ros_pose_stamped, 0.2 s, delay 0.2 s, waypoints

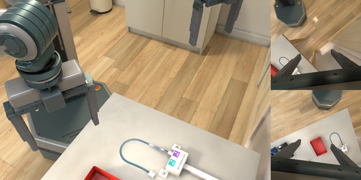R 735 -102 1033, 0 0 -100, 0 100 0, 128. L 617 401 1044, 0 0 -100, 0 100 0, 128. Base. Camera 1086 -108 1496, -61 31 -73, 47 88 -1
right_pose: {position: {x: 0.7347, y: -0.1024, z: 1.0325}, orientation: {x: 0.000, y: -1.000, z: 0.000, w: 0.000}}
right_gripper: {position: 0.1280}
left_pose: {position: {x: 0.6167, y: 0.4010, z: 1.0445}, orientation: {x: 0.000, y: -1.000, z: 0.001, w: 0.001}}
left_gripper: {position: 0.1280}
base: {forward: 0.0000, left: 0.0000, turn_left: 0.000}

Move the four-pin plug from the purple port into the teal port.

right_pose: {position: {x: 0.7337, y: -0.1025, z: 1.0327}, orientation: {x: 0.000, y: -1.000, z: 0.001, w: 0.000}}
left_pose: {position: {x: 0.6165, y: 0.4015, z: 1.0448}, orientation: {x: 0.000, y: -1.000, z: 0.001, w: 0.001}}
base: {forward: 0.0360, left: 0.0000, turn_left: 0.000}
